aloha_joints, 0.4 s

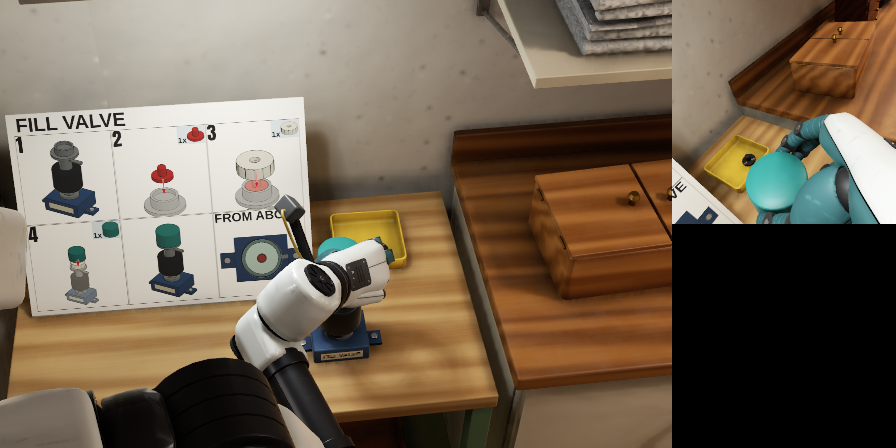R joints -6 26 109 -21 -69 119, 460 -438 181, 71 0 -70, 0 -100 0, 51, tips 16 14 124, 24 80 125, 6 80 125, -10 42 56, -22 41 51. Torso joints 459. Base. Camera -410 -112 1187, 66 -24 -71, -34 -94 0
[-0.103, 0.445, 1.896, -0.358, -1.196, 2.072, 0.53, 0.016, 0.014, 0.124, 0.024, 0.080, 0.125, 0.006, 0.080, 0.125, -0.010, 0.042, 0.056, -0.022, 0.041, 0.051, 0.459, 0.000, 0.000, 0.000]

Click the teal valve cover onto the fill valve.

[-0.108, 0.431, 1.874, -0.376, -1.169, 2.081, 0.38, 0.018, 0.053, 0.113, 0.022, 0.058, 0.121, 0.006, 0.059, 0.119, -0.011, 0.042, 0.056, -0.021, 0.041, 0.051, 0.459, 0.000, 0.000, 0.000]
